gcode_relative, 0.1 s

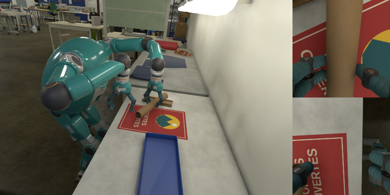R 361 -270 106, 0 -1 -100, -100 -5 0, 79, tips 0 -49 146, 12 48 146, -12 48 146. L 499 -110 69, 0 0 -100, 92 -40 0, 37, tips 0 27 145, 12 -27 146, -12 -27 146. Base. Camera 588 -943 554, -14 87 -47, 98 20 8

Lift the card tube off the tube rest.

T1 G91 G1 X0.0 Y0.0 Z0.0 A0.0 B0.0 C0.0 S79.8
T2 G91 G1 X-0.8 Y-8.8 Z-0.5 A0.1 B-0.1 C4.0 S22.1
